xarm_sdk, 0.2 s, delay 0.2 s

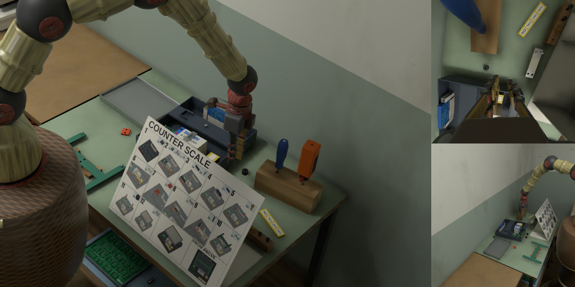R 489 -431 118, 2 -1 -100, -100 4 -2, 20. Base. Camera -845 -790 1367, 72 22 -66, 36 -93 8
arm.set_servo_cartesian([488.9, -430.6, 118.3, -178.9, -0.3, -92.3])
arm.set_gripper_position(131)
base.move(0.0, 0.0, 0.0)

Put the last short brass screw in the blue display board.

arm.set_servo_cartesian([399.7, -499.4, 103.8, -179.8, -0.4, -93.6])
base.move(-0.1, 0.0, 0.0)
